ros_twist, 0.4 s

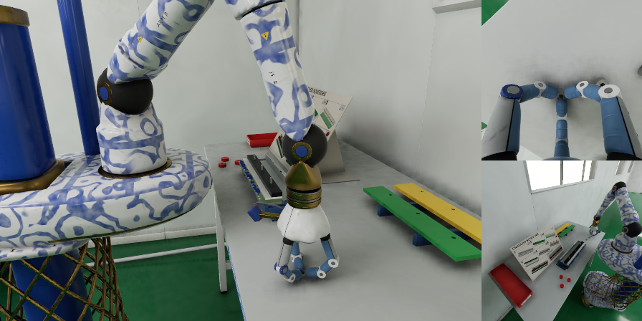R 368 -244 3, 0 0 -100, 87 49 0, 12, tips 0 -14 131, 12 7 133, -12 7 132. Base. Camera 176 -765 406, 15 94 -30, 98 -17 -4

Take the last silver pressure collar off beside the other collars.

twist: {linear: {x: 0.000, y: 0.000, z: 0.000}, angular: {x: 0.00, y: 0.00, z: -0.06}}
gripper: {position: 0.009}
thumb: {thumb_x: 0.000, thumb_y: -0.008, thumb_z: 0.003}
index: {index_x: 0.015, index_y: 0.008, index_z: 0.010}
middle: {middle_x: -0.015, middle_y: 0.008, middle_z: 0.009}
cmd_vel: {linear: {x: 0.000, y: 0.000}, angular: {z: 0.000}}
